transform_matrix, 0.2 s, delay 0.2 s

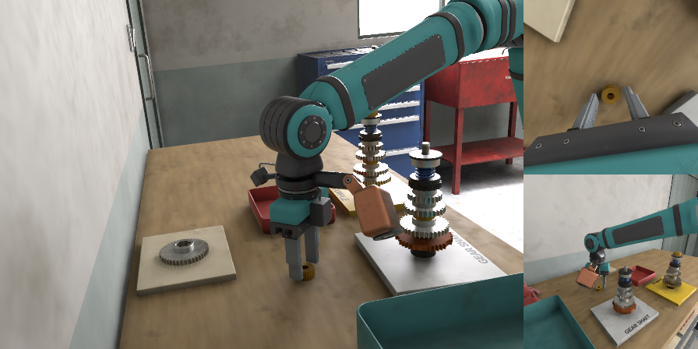R 647 506 23, 0 0 -100, -36 -93 0, 47. Camera 554 1173 402, 21 -93 -32, -98 -19 -8
matrix: 0.934 -0.357 -0.004 0.647 -0.357 -0.934 -0.003 0.506 -0.003 0.004 -1.000 0.023; gripper: 0.047

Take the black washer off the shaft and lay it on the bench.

matrix: 0.800 -0.600 -0.001 0.617 -0.600 -0.800 0.005 0.497 -0.004 -0.003 -1.000 0.117; gripper: 0.063
